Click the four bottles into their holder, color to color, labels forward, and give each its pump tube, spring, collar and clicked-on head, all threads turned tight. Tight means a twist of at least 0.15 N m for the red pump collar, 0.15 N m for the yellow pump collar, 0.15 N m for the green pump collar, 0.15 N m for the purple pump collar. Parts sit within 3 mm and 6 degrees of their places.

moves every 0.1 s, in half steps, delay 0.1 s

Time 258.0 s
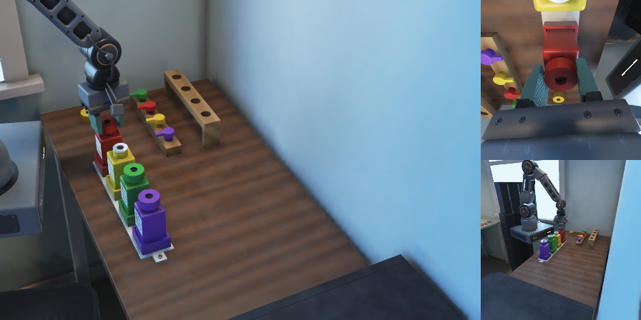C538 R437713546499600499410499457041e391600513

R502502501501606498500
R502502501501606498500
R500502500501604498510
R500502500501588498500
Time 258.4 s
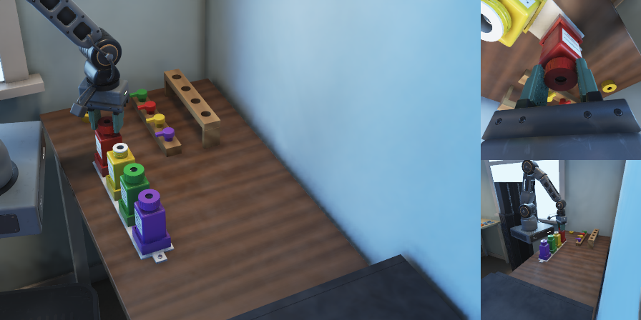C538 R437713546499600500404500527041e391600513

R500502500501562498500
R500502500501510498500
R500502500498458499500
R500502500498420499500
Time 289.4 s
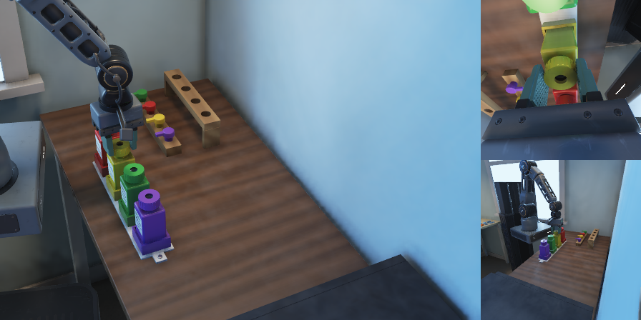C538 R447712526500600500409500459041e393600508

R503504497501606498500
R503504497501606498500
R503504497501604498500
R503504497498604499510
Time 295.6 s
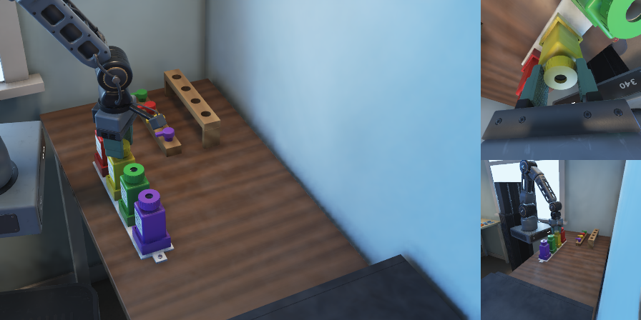C538 R447713526499600500468500405041e394600508

R505504497501606498500
R505504497501606498500
R505504497501606498500
R504504495501606498500
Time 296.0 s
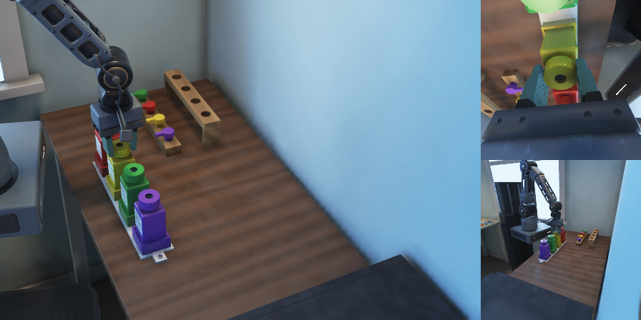C538 R447713526499600500409499459041e394600508

R504504495500604497500
R503504497498604499500
R503504497498606499500
R501504496498602499510
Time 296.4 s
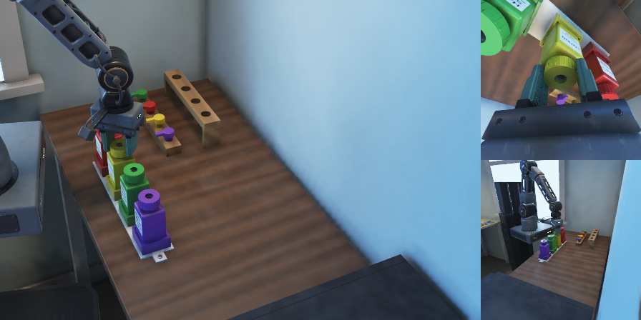C538 R447713526500600500407500537041e394600508

R501502496500588500500
R501502496500564500500
R500502497498512499500
R500502497498462499500
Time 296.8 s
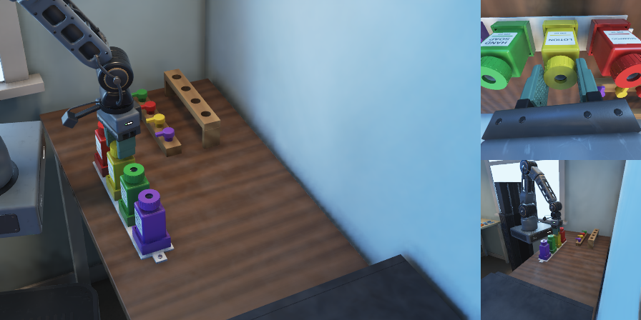C538 R447713526500600500441500581045e394600508

R500502500500428500500
R500504500500410500500
R501504498500402500500
R500502500500402500500
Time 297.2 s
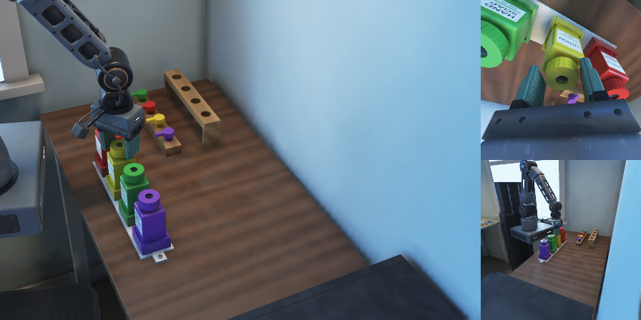C538 R447713525500600500407500536051e394600508

R500502500500404500500
R500502500498404499500
R500502500498402499500
R500502500500400500500
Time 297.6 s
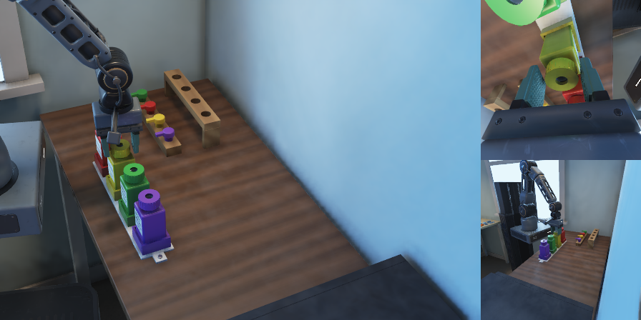C538 R447713525501600500407500463051e394600508

R500502500499402502500
R500502500499402502500
R500502500500402500500
R501502498500404500500
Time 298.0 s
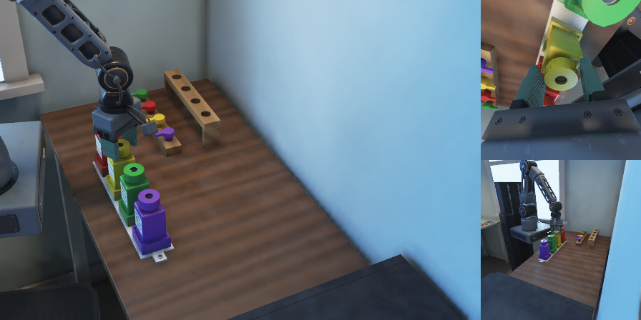C538 R447713525500600500458500409051e394600508

R500502500500402500500
R500504500500400500500
R500504500498402499500
R500502500498404499500
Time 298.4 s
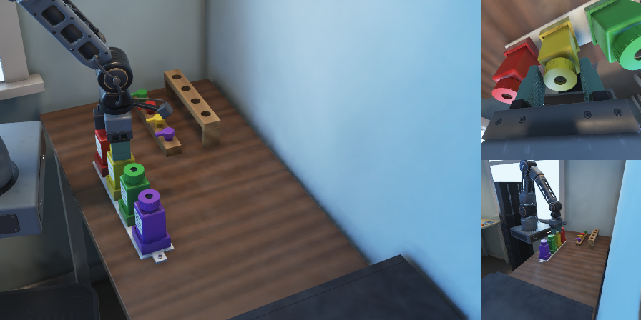C538 R447713525500600500531500405051e394600508

R500502500500404500500
R500502500499406502485
R500502500500418500500
R500502500500438500500
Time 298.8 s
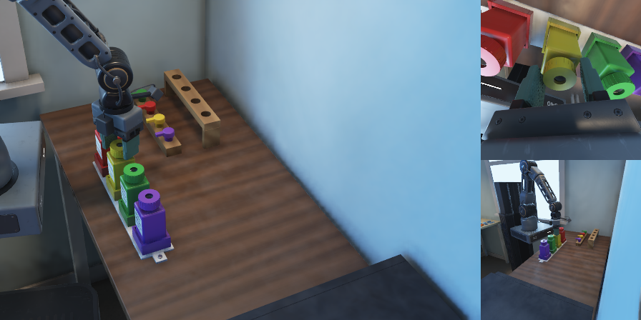C538 R447713525500600500586500449051e394600508

R500502500500466500500
R502502501500488500500
hold
R503502500
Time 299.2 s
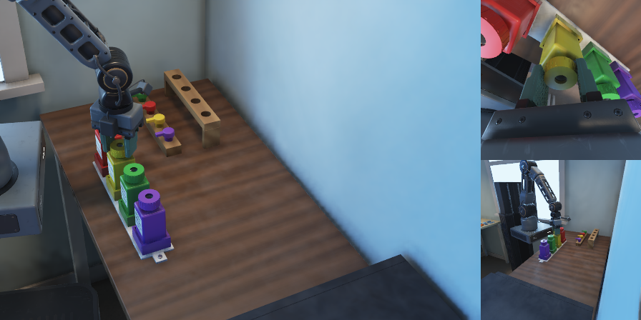C538 R447713525500600500595500470041e394600508

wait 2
R503502500498526499500
R503502500500556500500
R503502500501578498500
R503502500501594498500
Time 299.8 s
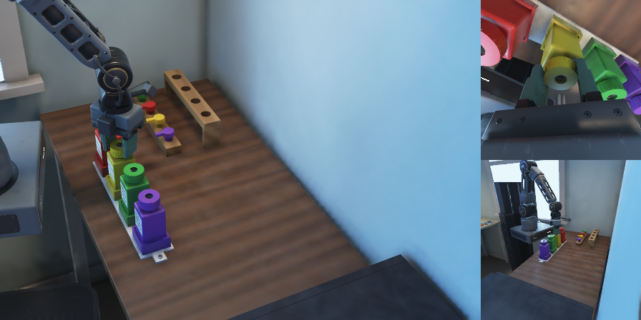C538 R447713525500600500588500452041e394600508

R503502500500602500500
R503502500500602500500
R503502500501602498500
R503502500501602498500
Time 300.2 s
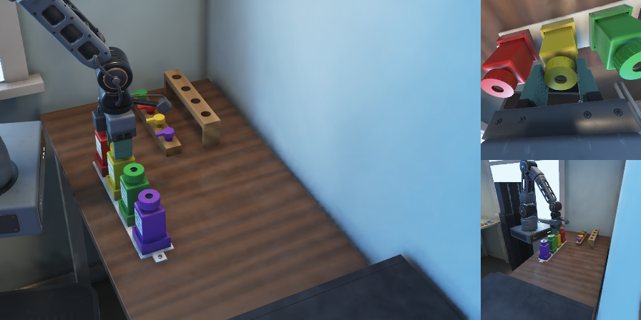C538 R447713525500600500533500406041e394600508

R504502498501602498500
R504502498501602498500
R504502498501602498500
R504502498501604498500
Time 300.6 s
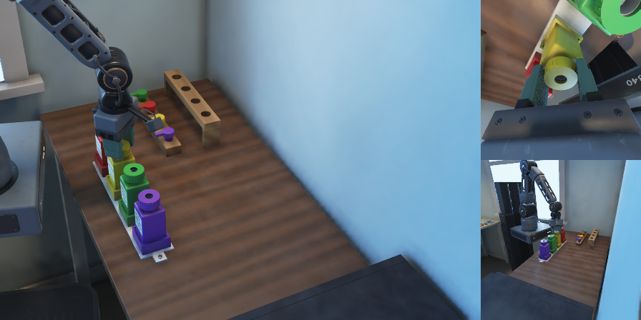C538 R447713526500600500459500409041e394600508

R504502498501604498500
R504502498501604498500
R504502498501602498500
R503502497501602498500
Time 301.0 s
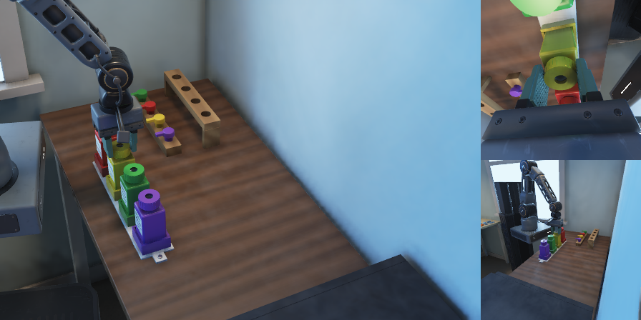C538 R447713526500600500407499463041e394600509

R503502497501602498500
R503502497501600498500
R503502497500586497500
R503502497500568497500
